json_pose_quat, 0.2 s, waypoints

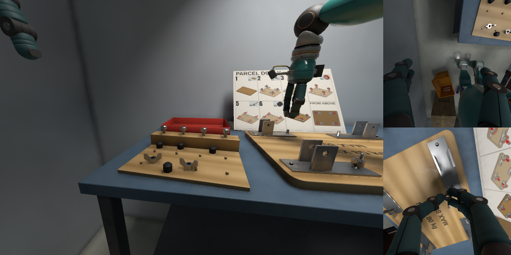R 628 -250 99, 6 -2 -100, 95 -31 6, 6, tips 0 -13 145, 12 9 147, -12 10 146. L 328 292 209, 0 0 -100, 0 -100 0, 126, tips 0 75 145, 12 -74 147, -12 -74 147. Base. Camera 190 12 155, 96 12 -25, 13 -99 0
{"right": {"position": [0.628, -0.250, 0.099], "rotation": [0.023, 0.809, 0.587, 0.019], "gripper": 0.006, "thumb": [0.000, -0.013, 0.145], "index": [0.012, 0.009, 0.147], "middle": [-0.012, 0.010, 0.146]}, "left": {"position": [0.328, 0.292, 0.209], "rotation": [0.000, -1.000, 0.000, 0.000], "gripper": 0.126, "thumb": [0.000, 0.075, 0.145], "index": [0.012, -0.074, 0.147], "middle": [-0.012, -0.074, 0.147]}, "base": [0.000, 0.000, 0.000]}

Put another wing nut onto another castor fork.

{"right": {"position": [0.640, -0.273, 0.088], "rotation": [0.027, 0.811, 0.584, 0.020], "gripper": 0.000, "thumb": [0.000, -0.006, 0.142], "index": [0.012, 0.003, 0.144], "middle": [-0.012, 0.004, 0.144]}}
